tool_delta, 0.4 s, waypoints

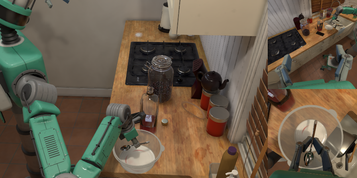R 6 891 787, 31 94 13, 41 0 -91, 6. L -406 523 1467, 69 56 -46, -48 -12 -87, 116. Base. Camera 996, 0 60 80, 100 1 0

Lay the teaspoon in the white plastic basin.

R482499566500502500494 L500500500 B500500500
